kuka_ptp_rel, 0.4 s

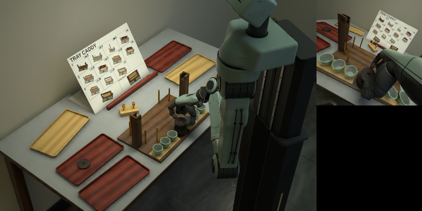R joints 107 -6 129 36 -101 -31, 117 -358 84, 19 10 -98, 53 -85 2, 31, tips 22 23 132, 21 90 133, 8 54 76, -14 52 67. Torso joints 645. Base. Camera 760 1074 1524, -26 -71 -65, -94 35 0

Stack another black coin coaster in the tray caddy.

PTP_REL {A1 -0.04, A2 -1.41, A3 -2.97, A4 -0.41, A5 3.55, A6 -2.57}
GRIP(15.2)
